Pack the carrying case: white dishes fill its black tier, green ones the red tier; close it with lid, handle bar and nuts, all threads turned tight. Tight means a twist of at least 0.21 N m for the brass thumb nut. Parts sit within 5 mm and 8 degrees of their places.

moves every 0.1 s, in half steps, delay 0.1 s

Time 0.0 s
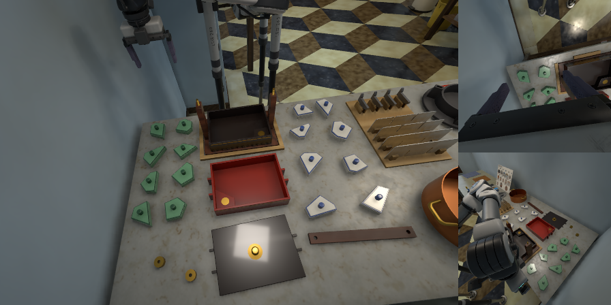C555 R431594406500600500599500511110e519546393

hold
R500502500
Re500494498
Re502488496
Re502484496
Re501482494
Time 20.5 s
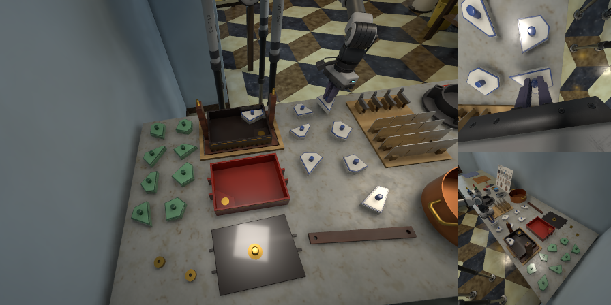C555 R580641403487599496468500595014e597576495

R421428517500504500500
R392454522500506502500e502482496
R378478521500508502500e504496483
R373494520500508502500e506500465
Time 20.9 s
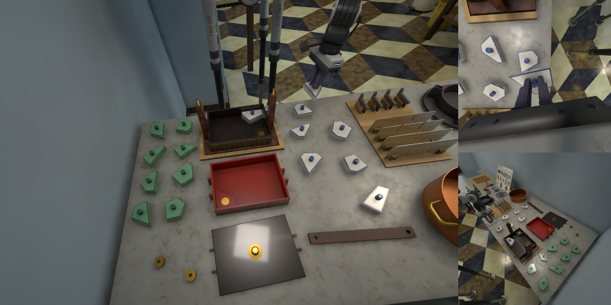C555 R562628406487599496471500596014e597568495

R371500512500508502500e510500443
R368502504500510502500e511500418
R369502494500510502500e508502388
R370500488500510500500e499502365
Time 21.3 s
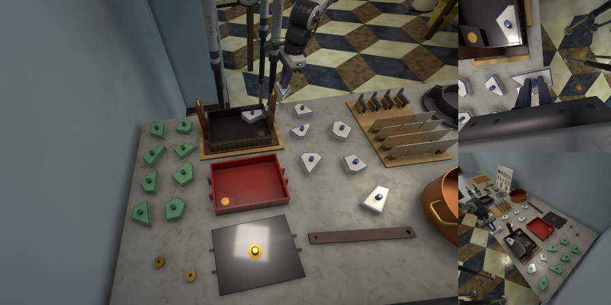C555 R535627408487599497478500598014e599568484

R373500478500510500500
R374500468500510502500
R377500457500508502500
R380498449500508502500
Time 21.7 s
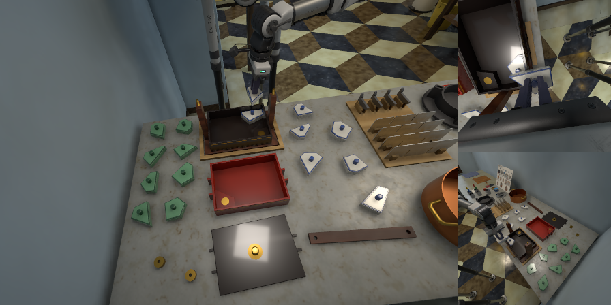C555 R508627403487599498485500599014e596568452

R387498444498506502500
R395500441498504502500
R410504448
R427506458500502500500
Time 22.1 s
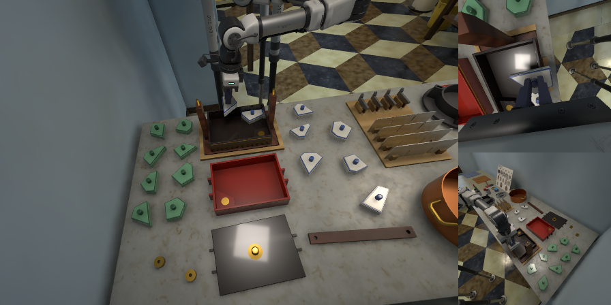C555 R484628391486599499489500599014e581567421

R446510468e452512449
R461514476
R478510486
hold
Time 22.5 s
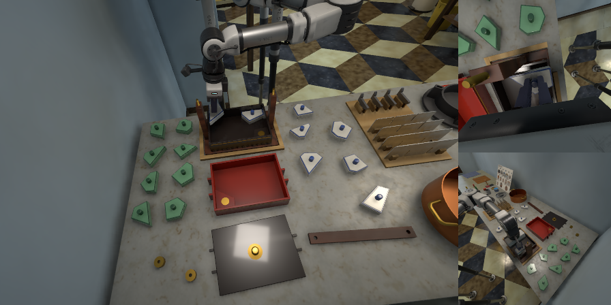C555 R473630385486599499489500599014e569569409

hold
R502500502
hold
hold
hold
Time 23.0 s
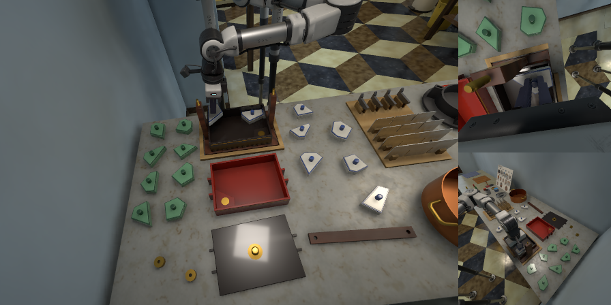C555 R473630385486599499489500599014e569569408

R502508498
R502516496500498500500
R500524496
R498530500
R498534502
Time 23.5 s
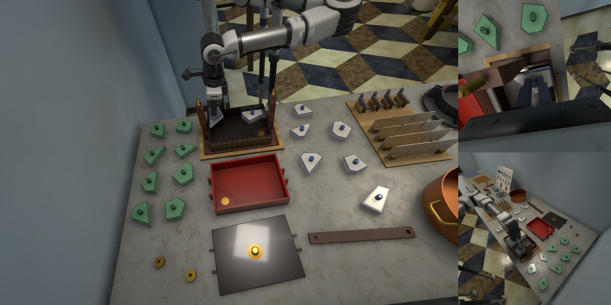C555 R473633384486599499488500599014e569571408

R498536502
R498532500
R498528500
R500522500
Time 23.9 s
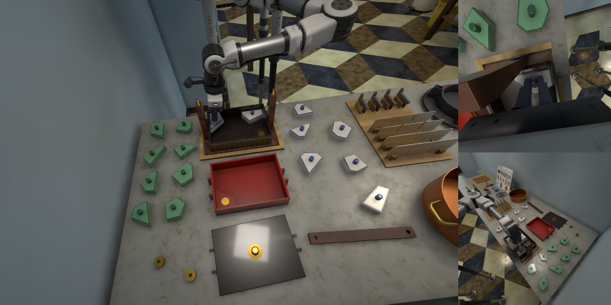C555 R473641385486599499489500599014e568574408

R500516500
R500508500
hold
hold
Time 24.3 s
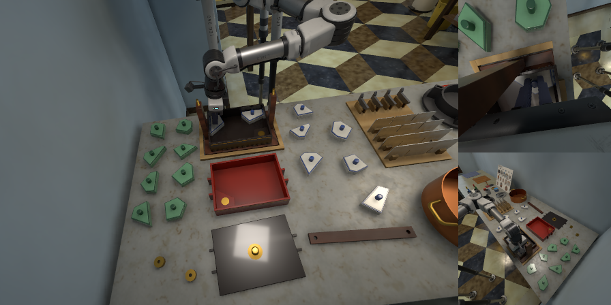C555 R473644385486599498489500599014e568576408

R500502500500500500510
R500502500500500500507
hold
R500500500
hold
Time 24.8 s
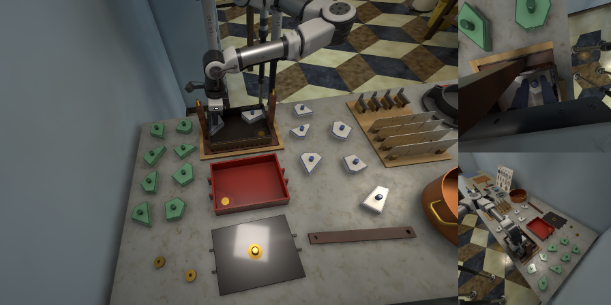C555 R473645385486599498489500599021e568576408

hold
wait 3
R500474500
R504448498
R526432483500502500500
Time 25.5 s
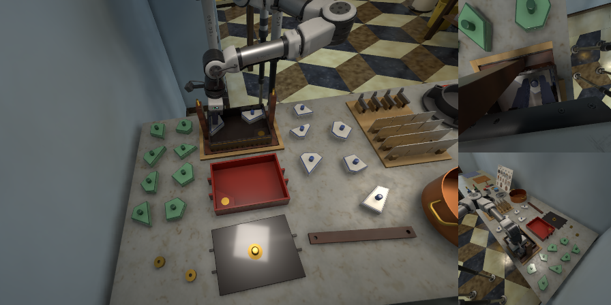C555 R473643385486599498489500599021e568575408

R550432464500504500500
R576450443500506498500e540480538
R593472431500508496503
R603490426502510496500
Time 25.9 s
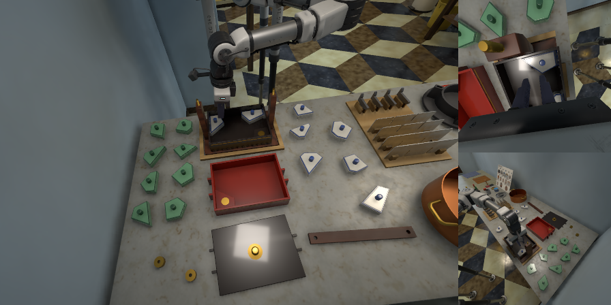C555 R483629378487599498491500600021e574568413

R607496428501512494507
R612500435499512494500
R617500445499512494511
R622500456499514494500
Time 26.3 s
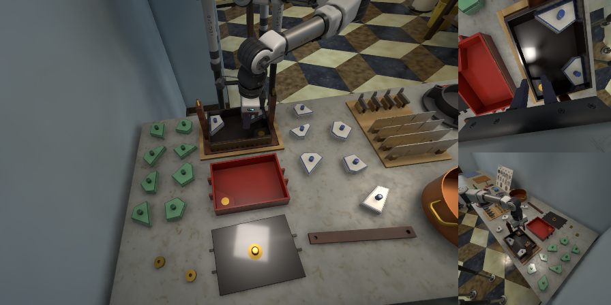C555 R505628363490599500499500600028e581567421

R625500468499514494503
R627502482497514494500
R626500496497514492503
R626500510499514492500
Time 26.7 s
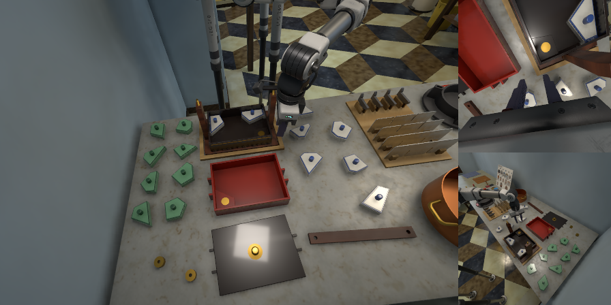C555 R529628356493600501508500600035e587566430

R627500520499514494500
R626502530499512494500e530502571
R621502539499510494500e526504572
R613506544500508496500
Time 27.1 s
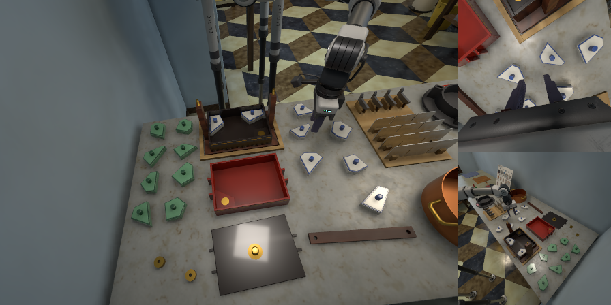C555 R559628360498600500520500598038e593565444

R607512543500508498500
R589522537
R566534529500502498500
R542540518
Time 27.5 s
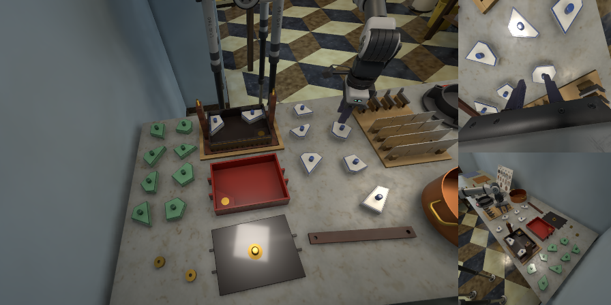C555 R581631369499600500525500597038e597567458

R523538508
R506524503
R502508502
R500500500
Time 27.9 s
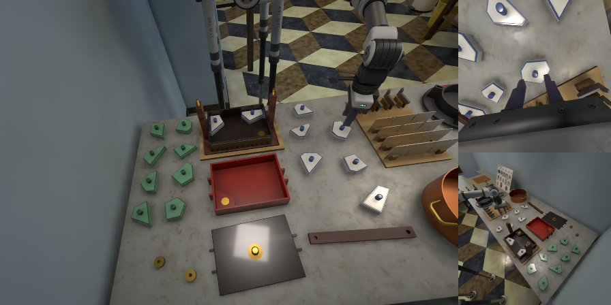C555 R587638371500600500525500597038e598570461

hold
hold
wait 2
R500522500
R500542498
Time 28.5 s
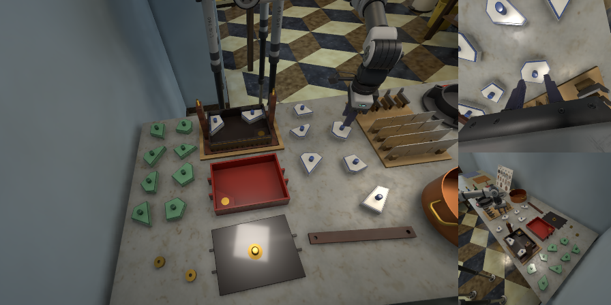C555 R587638371500600500525500597038e598570461

R500546498
R500538498
R500528500
R500520500
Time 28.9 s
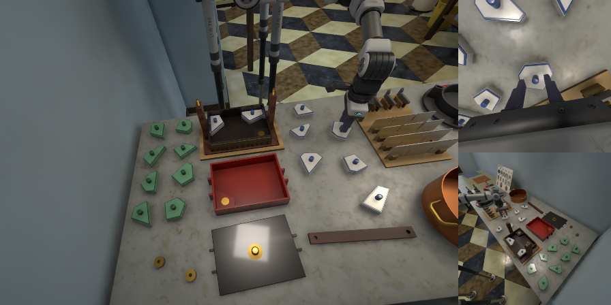C555 R587647371500600500525500597038e598574460

hold
hold
R500500502500500500462
hold
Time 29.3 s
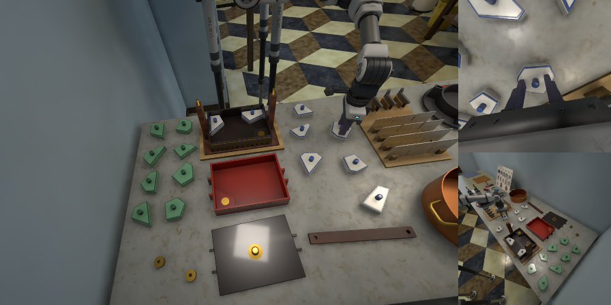C555 R587649371500600500525500597038e598575460

R500500500
hold
hold
hold
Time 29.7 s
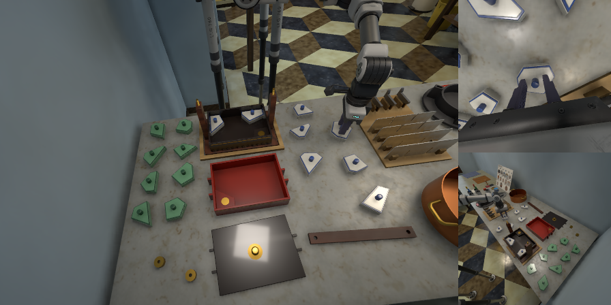C555 R587649371500600500525500597026e598575460

hold
hold
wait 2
R500476500
R498448500
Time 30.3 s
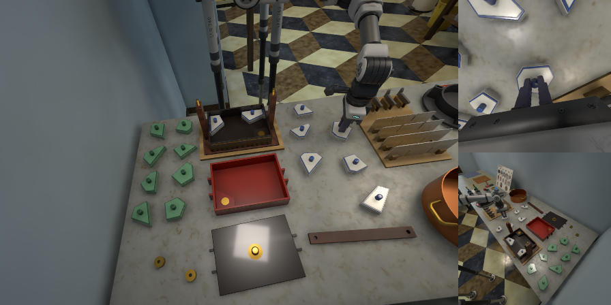C555 R587649371500600500525500597014e598575460

R487420493500506500500
R470412485500512500500
R438426471500520500500
R411450457500528500500
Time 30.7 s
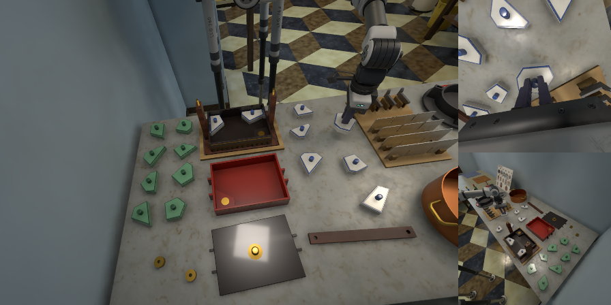C555 R584634370500600500529500596014e598568459

R394476449500534500500
R386492452500536500500
R383500463500536500500
R380500473500538500500
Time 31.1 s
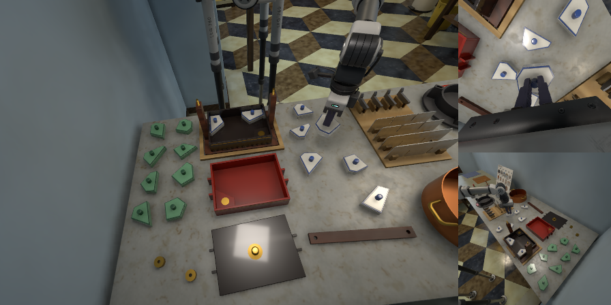C555 R563628360500600500550500586014e594564445

R378500487500538500500
R377498499500538500500e472504445
R379498513500536500500e470508447
R380500523500534500500
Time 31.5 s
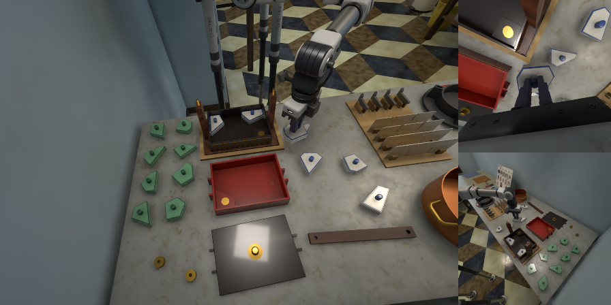C555 R537628357501600500572500569014e587564432

R387502533500530502500
R395502538500524502500
R411502536500514502500
R429506530500508500500
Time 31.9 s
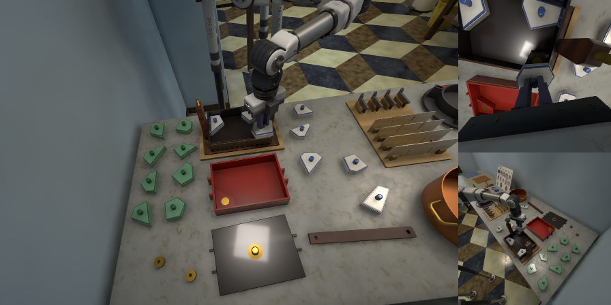C555 R513628363500600500586500551014e581564422

R448512524
R464516516
R481510508
R494504503
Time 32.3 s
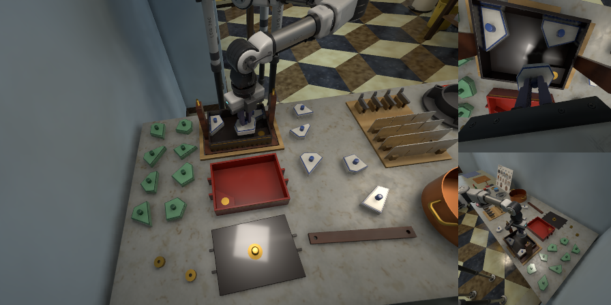C555 R501630368500600500588500548014e577565416

hold
hold
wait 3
R500506500
R500514498
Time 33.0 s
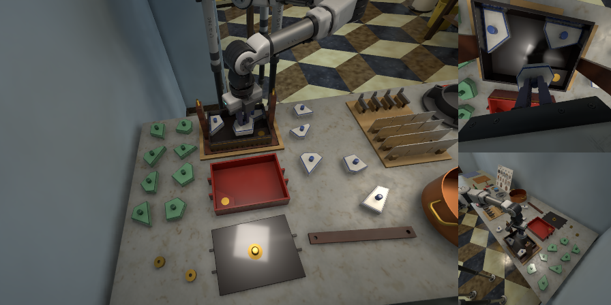C555 R500631368500600500587500548014e577565416

R500522498500502500500
R500528498
R500534498
R500536498
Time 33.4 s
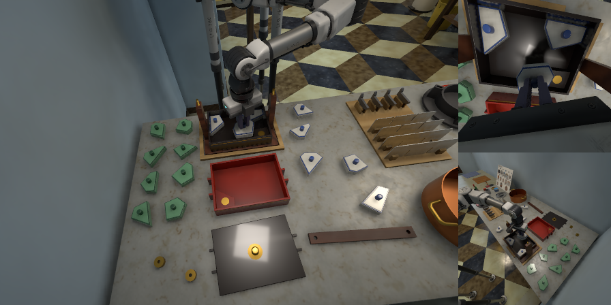C555 R500635368500600500588500548014e576568416

R500534498
R500528500
R500520500
R500516500
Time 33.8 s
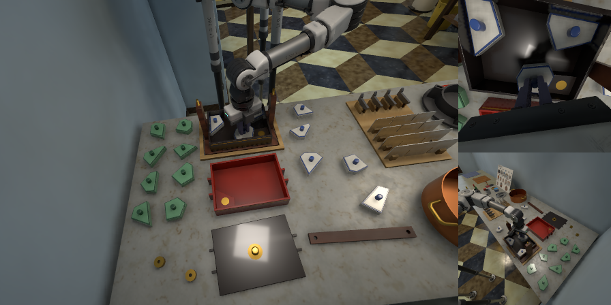C555 R500643368500600500588500548014e576571415

hold
R500502500
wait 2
R500502500500500500510
R500502500500500500507
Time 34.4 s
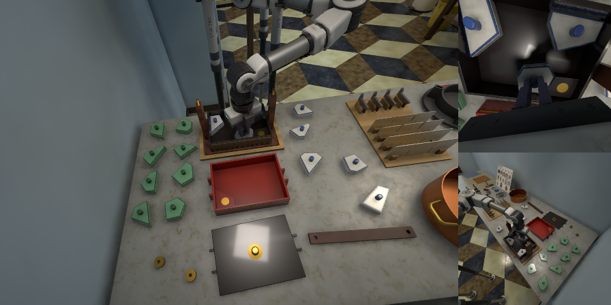C555 R500645368500600500588500548014e576572415

hold
hold
hold
hold
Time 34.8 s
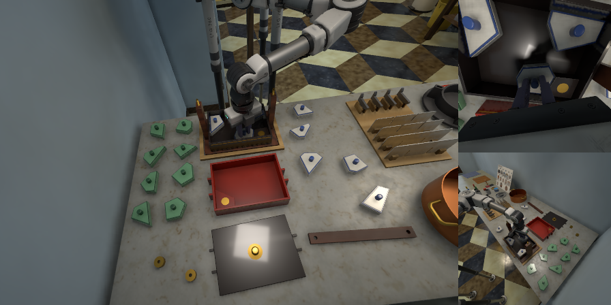C555 R500645368500600500588500548021e576572415

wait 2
R500474500
R502444502
R507418511
R515408529500500500503
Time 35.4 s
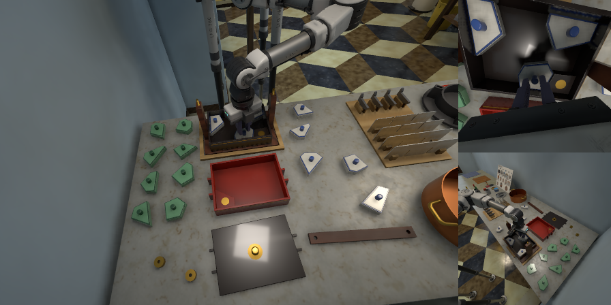C555 R500639368500600500588500548021e576569416

R533424559
R552450587500500500508
R569476599500502498500
R579494598496506496505
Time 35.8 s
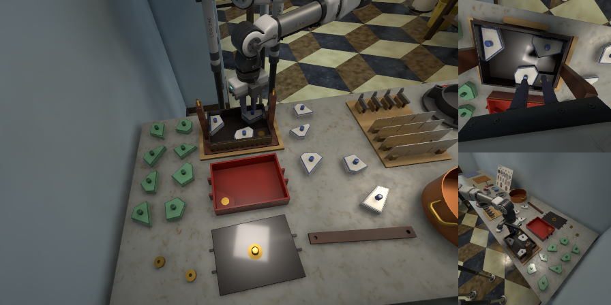C555 R505624376500600499588500548026e584560427

R594502582489514495500e560506642
R608502565485522494504e552512661
R619500541481526492500
R623502523479526490500
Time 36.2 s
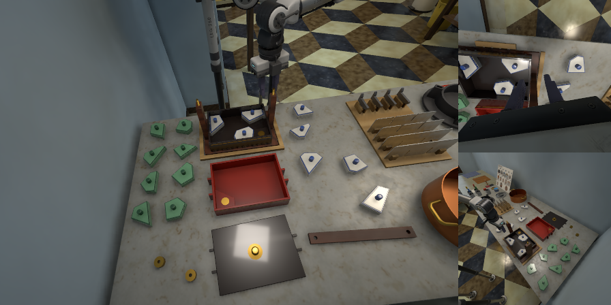C555 R526622396503600491592501539038e597560456

R619512507481524492500
R608526498483520494500
R580544495490512497500
R548556497494506499500
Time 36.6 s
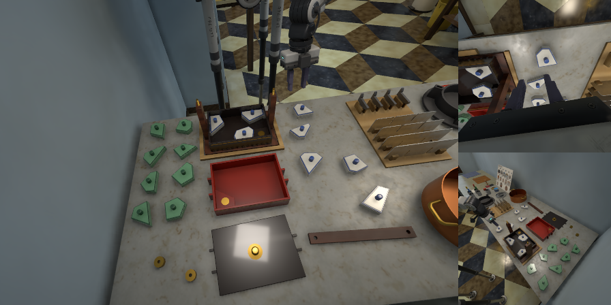C555 R551625399505597477598501522038e598565488

R522556498
R510546499e498528504
R502526500e500520500
R500508500
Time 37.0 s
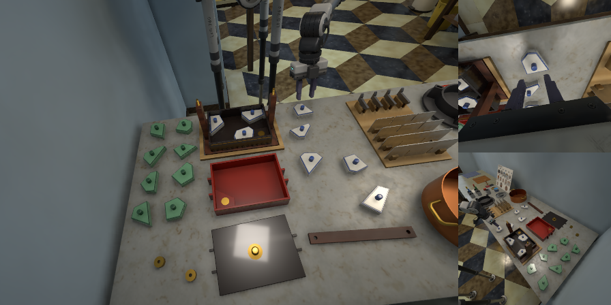C555 R558636399504596474598501519038e597572494

hold
hold
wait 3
R500522500
R500542500
